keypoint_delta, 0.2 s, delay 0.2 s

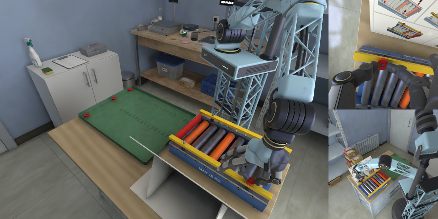R 299 577 378, -5 100 2, -87 -6 50, 16, tips 0 -22 175, 30 108 169, 0 17 176, -30 108 170. Base. Camera 715, 0 60 80, 100 0 0

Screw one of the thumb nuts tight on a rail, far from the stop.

R499504500518502489482499511t500490501i500516489m500512502r500517488 B500500500
